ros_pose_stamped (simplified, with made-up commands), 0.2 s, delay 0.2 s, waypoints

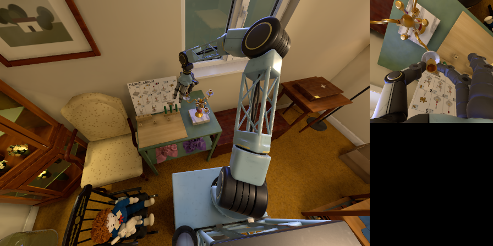R 786 81 1048, -3 1 -100, -59 81 3, 20, tips 0 -23 175, 30 95 176, 0 21 177, -30 94 176. Base. Head -7 54. Camera 12 194 1740, 58 -7 -81, -13 -99 0
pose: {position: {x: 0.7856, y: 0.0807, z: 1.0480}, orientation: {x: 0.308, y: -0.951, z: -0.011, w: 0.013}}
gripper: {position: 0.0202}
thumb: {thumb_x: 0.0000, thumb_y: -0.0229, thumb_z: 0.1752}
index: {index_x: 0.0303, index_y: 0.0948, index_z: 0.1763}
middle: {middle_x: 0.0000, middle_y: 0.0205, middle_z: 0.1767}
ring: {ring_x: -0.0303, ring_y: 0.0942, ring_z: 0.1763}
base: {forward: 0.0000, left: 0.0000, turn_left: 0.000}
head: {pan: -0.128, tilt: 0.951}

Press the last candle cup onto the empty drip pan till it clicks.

pose: {position: {x: 0.7859, y: 0.0799, z: 1.0317}, orientation: {x: 0.312, y: -0.950, z: -0.013, w: 0.010}}
gripper: {position: 0.0055}
thumb: {thumb_x: 0.0000, thumb_y: -0.0041, thumb_z: 0.1678}
index: {index_x: 0.0303, index_y: 0.0956, index_z: 0.1758}
middle: {middle_x: 0.0000, middle_y: -0.0096, middle_z: 0.1631}
ring: {ring_x: -0.0303, ring_y: 0.0941, ring_z: 0.1763}
